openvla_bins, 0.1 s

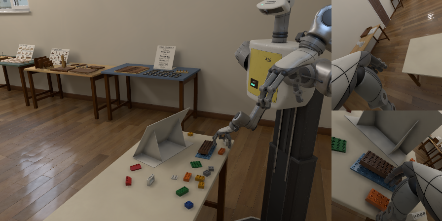R 373 231 1847, 2 94 34, -87 -15 46, 75, tips 11 5 134, 26 97 136, 7 97 135, -11 43 71. L 323 -30 787, 2 94 35, 95 -12 29, 104, tips 9 10 133, 25 -112 135, 6 -113 135, -11 -113 131. Base. Camera 917, -2 -94 -34

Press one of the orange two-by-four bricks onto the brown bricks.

128 128 128 128 128 128 186 128 128 128 128 128 128 128 128 128 128 128 128 128 128 128 128 128 128 255 128 128 128 128 128 128 128 128 128 128 128 128 128 128 128
